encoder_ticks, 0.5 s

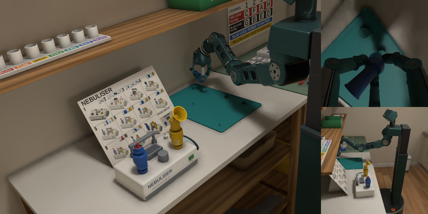R joints 14 61 57 30 -79 140, 722 -98 89, 15 3 -99, -86 -50 -15, 29, tips 0 -23 150, 21 12 152, -19 11 151. Torso joints 535. Base. Camera -641 886 827, 78 -41 -47, -52 -84 -13
2211,2742,2696,2392,1147,3637,29,0,-23,150,21,12,152,-19,11,151,535,0,0,2048

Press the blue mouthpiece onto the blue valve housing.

2251,2564,3201,2371,865,3784,15,0,5,134,-17,-10,124,17,-10,124,535,0,0,2048
